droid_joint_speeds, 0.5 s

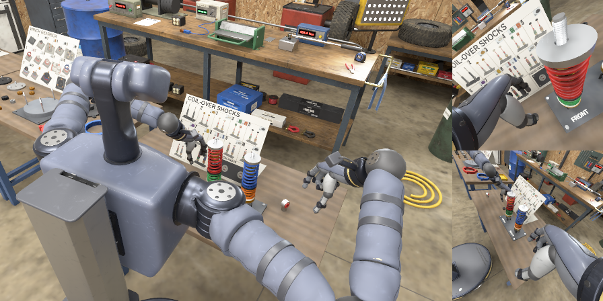R joints 85 121 -61 121 136 -82 -17, 261 -401 1122, -16 28 -94, 87 50 0, 48, tips 15 4 124, 15 90 125, 6 44 74, -10 40 66, -22 39 60. L joints 97 37 -112 117 49 -55 88, 512 60 909, -3 -15 -99, -98 20 0, 53, tips 15 -13 124, 23 -81 125, 7 -82 125, -10 -40 66, -21 -39 59. Torso joints 671. Base. Camera -372 -400 1687, 75 29 -60, 39 -92 5

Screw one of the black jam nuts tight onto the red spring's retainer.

[0.00, 0.01, -0.02, 0.01, 0.00, 0.01, -0.01, 0.50, 0.000, 0.000, 0.000, 0.000, 0.000, 0.000, 0.000, 0.000, 0.000, 0.000, 0.000, 0.000, 0.000, 0.000, 0.000, -0.27, 0.00, -0.21, -0.21, -0.43, -0.05, 0.13, 0.55, 0.001, -0.012, 0.000, 0.000, 0.004, 0.000, 0.000, 0.004, 0.000, 0.000, 0.001, -0.002, 0.000, 0.000, -0.001, 0.004, 0.000, 0.000, 0.000]
